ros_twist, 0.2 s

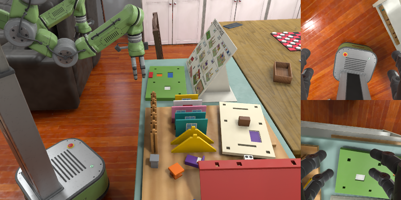R 378 -363 145, 2 -2 -100, 61 79 0, 70, tips 18 -47 147, 18 39 147, -18 39 147, -18 -39 147. L 404 120 128, 0 0 -100, 16 -99 0, 126, tips 18 74 147, 18 -74 147, -18 -74 147, -18 74 147. Base. Camera -277 -1128 679, 56 60 -57, 71 -71 -4

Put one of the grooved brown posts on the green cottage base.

right_twist: {linear: {x: 0.026, y: -0.080, z: 0.001}, angular: {x: -0.02, y: -0.06, z: -0.96}}
right_gripper: {position: 0.052}
right_thumb: {thumb_x: 0.000, thumb_y: 0.027, thumb_z: 0.000}
right_index: {index_x: 0.000, index_y: -0.037, index_z: 0.000}
right_middle: {middle_x: 0.000, middle_y: -0.037, middle_z: 0.000}
right_ring: {ring_x: 0.000, ring_y: 0.037, ring_z: 0.000}
left_twist: {linear: {x: -0.010, y: 0.017, z: -0.005}, angular: {x: -0.02, y: -0.02, z: 0.03}}
left_gripper: {position: 0.126}
left_thumb: {thumb_x: 0.000, thumb_y: 0.000, thumb_z: 0.000}
left_index: {index_x: 0.000, index_y: 0.000, index_z: 0.000}
left_middle: {middle_x: 0.000, middle_y: 0.000, middle_z: 0.000}
left_ring: {ring_x: 0.000, ring_y: 0.000, ring_z: 0.000}
cmd_vel: {linear: {x: 0.000, y: 0.000}, angular: {z: 0.00}}
